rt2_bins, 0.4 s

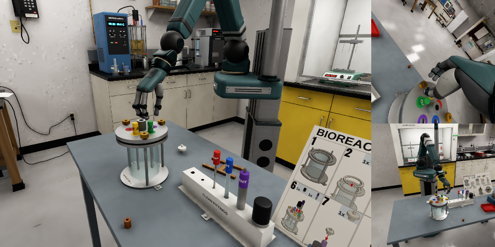R 366 464 267, 2 1 -100, 56 83 2, 31, tips 15 24 125, 24 70 125, 7 70 125. Base. Camera 206 1105 478, 7 -93 -35, -100 -8 1

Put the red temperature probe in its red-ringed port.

0 64 152 122 128 129 159 173 128 128 128 128 128 128 128 128 128 128 128 128
